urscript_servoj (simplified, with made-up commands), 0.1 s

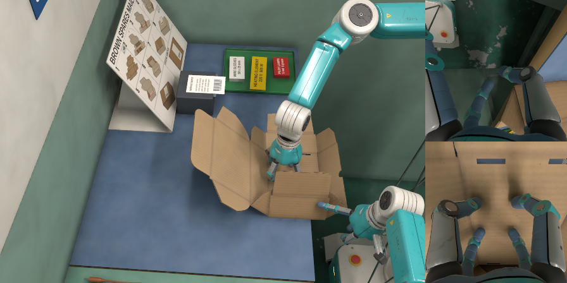R joints 98 19 -104 68 108 -63 -73, 506 -24 796, 0 0 -100, -72 69 0, 57, tips 0 -35 124, 36 0 123, 0 35 123, -33 0 123. L joints 62 56 -77 136 50 -74 -28, 348 153 796, 28 -20 -94, 57 82 -1, 15, tips 0 15 123, 96 0 109, 0 -14 123, -95 0 110. Torso joints 380. Base. Camera 641 736 1821, 5 -64 -77, -100 -7 0
right: servoj([1.7079, 0.3260, -1.8234, 1.1866, 1.8900, -1.1001, -1.2802])
right: rq_move(140)
right: set_thumb([0.000, -0.035, 0.124])
right: set_index([0.036, 0.000, 0.123])
right: set_middle([0.000, 0.035, 0.123])
right: set_ring([-0.033, 0.000, 0.123])
left: servoj([1.0737, 0.9836, -1.3360, 2.3819, 0.8739, -1.2992, -0.4955])
left: rq_move(224)
left: set_thumb([0.000, 0.015, 0.123])
left: set_index([0.096, 0.000, 0.109])
left: set_middle([0.000, -0.014, 0.123])
left: set_ring([-0.095, 0.000, 0.110])
set_torso([0.380])
set_base([0.000, 0.000, 0.0000])

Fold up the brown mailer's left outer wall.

right: servoj([1.6974, 0.3221, -1.8346, 1.1929, 1.8776, -1.0828, -1.2697])
right: rq_move(137)
right: set_thumb([0.000, -0.035, 0.123])
right: set_index([0.040, 0.000, 0.125])
right: set_middle([0.000, 0.037, 0.124])
right: set_ring([-0.032, 0.000, 0.123])
left: servoj([1.0630, 1.0373, -1.3347, 2.3939, 0.8820, -1.2639, -0.5380])
left: set_thumb([0.000, 0.014, 0.123])
left: set_ring([-0.103, 0.000, 0.100])
